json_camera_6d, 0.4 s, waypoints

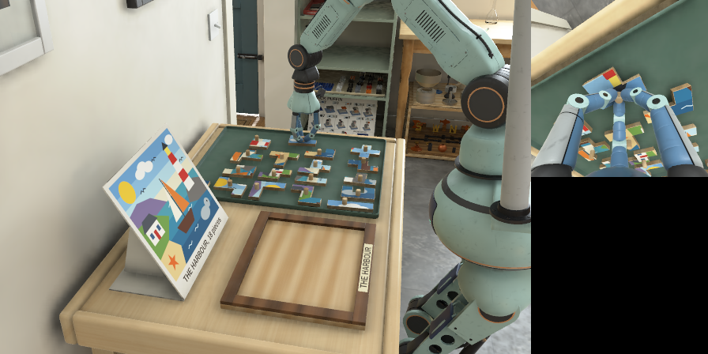R 112 -120 1679, 1 87 49, 34 45 -82, 7, tips 0 -12 146, 10 5 146, -10 5 146. Base. Camera 729, -1 -88 -48
{"arm": {"position": [0.112, -0.120, 1.679], "rotation": [0.939, -0.172, 0.299, 0.345, 0.454, -0.822], "gripper": 0.007, "thumb": [0.000, -0.012, 0.146], "index": [0.010, 0.005, 0.146], "middle": [-0.010, 0.005, 0.146]}, "base": [0.000, 0.000, 0.000]}

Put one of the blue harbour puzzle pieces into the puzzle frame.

{"arm": {"position": [0.111, -0.134, 1.671], "rotation": [0.939, -0.172, 0.299, 0.345, 0.454, -0.822], "gripper": 0.000, "thumb": [0.000, -0.004, 0.142], "index": [0.000, 0.000, 0.140], "middle": [0.001, -0.001, 0.140]}, "base": [0.000, 0.000, 0.000]}
